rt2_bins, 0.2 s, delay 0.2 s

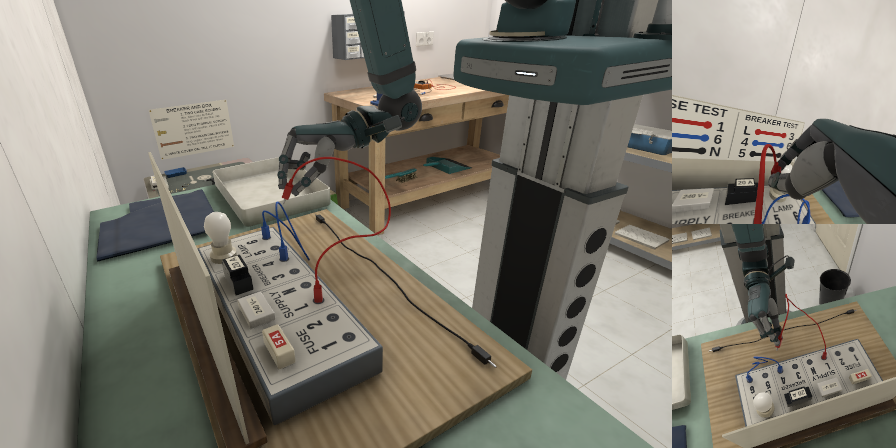R 522 -7 211, 62 26 -74, 75 -48 46, 1, tips 15 35 124, 16 57 126, 7 45 63. Camera 697 591 461, -34 -81 -47, -91 41 -5

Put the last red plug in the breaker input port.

0 132 136 103 153 150 119 255 128 131 126 128 126 127 128 128 128
